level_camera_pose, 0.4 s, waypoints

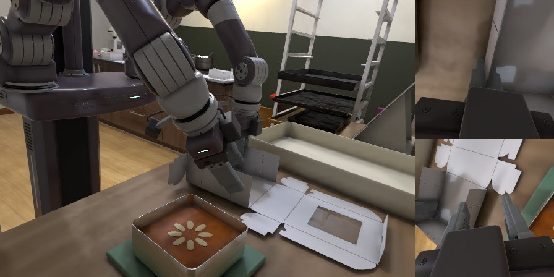R 66 213 441, 53 79 32, -3 39 -92, 52. L 105 285 661, -1 100 -2, -58 -2 -81, 5. Base. Camera 312, 3 33 94, 100 -9 0
R517553360553579532497539408052 L526571415499600498442498419005 B500500500

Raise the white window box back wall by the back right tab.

R525555355559576526458557430056 L527567416490598484443481420000
